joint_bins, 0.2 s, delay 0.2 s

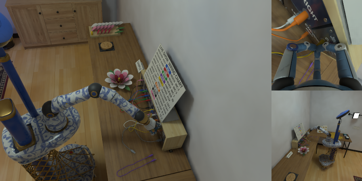R joints 21 57 -24 72 59 28 5, 674 -375 127, 55 -21 -81, 7 -95 29, 1, tips 0 -9 133, 5 3 130, -8 6 134. Torso joints 590. Base. Camera 67 -951 1430, 38 56 -74, 86 -51 5

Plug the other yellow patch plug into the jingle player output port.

129 125 129 132 129 127 125 137 128 109 132 145 138 133 111 138 133 128 128 128 128
